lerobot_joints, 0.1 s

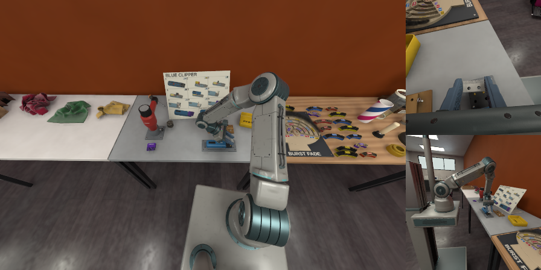R joints 2 57 41 110 -70 90 -6, 471 65 58, 0 -78 -63, -100 2 -1, 36. Torso joints 547. Base. Camera -4 162 730, 58 9 -81, 16 -99 0
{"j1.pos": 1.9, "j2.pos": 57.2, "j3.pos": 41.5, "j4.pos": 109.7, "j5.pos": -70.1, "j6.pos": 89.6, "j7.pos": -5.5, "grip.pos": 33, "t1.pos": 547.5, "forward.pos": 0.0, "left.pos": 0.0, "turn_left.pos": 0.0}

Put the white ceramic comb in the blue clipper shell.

{"j1.pos": 0.5, "j2.pos": 56.6, "j3.pos": 41.1, "j4.pos": 114.2, "j5.pos": -74.7, "j6.pos": 87.8, "j7.pos": -6.2, "grip.pos": 24, "t1.pos": 547.2, "forward.pos": 0.2, "left.pos": 0.0, "turn_left.pos": 0.0}
